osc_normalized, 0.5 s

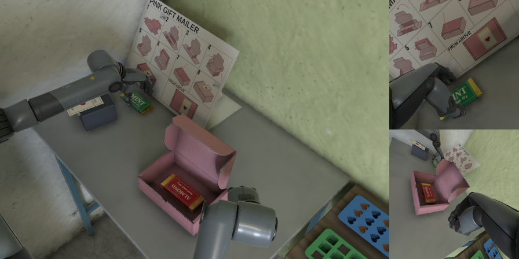R 524 -220 166, 4 4 -100, 69 72 6, 0, tips 15 42 123, 24 52 125, 6 54 124, -13 51 121. L 679 372 29, -1 0 -100, -100 -4 1, 66, tips 16 -5 124, 27 -88 125, 6 -88 124, -16 -88 121. Base. Camera 137 -507 1024, 44 49 -75, 74 -68 0

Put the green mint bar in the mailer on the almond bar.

[0.000, 0.000, 0.000, 0.000, 0.000, 0.000, 1.00, 0.000, 0.000, 0.000, 0.000, 0.000, 0.000, 0.000, 0.000, 0.000, 0.000, 0.000, 0.000, 0.002, -0.004, -0.056, 0.000, 0.000, 0.000, -0.38, 0.000, 0.000, 0.000, 0.000, 0.000, 0.000, 0.000, 0.000, 0.000, 0.000, 0.000, 0.000, 0.000, 0.000, 0.000]
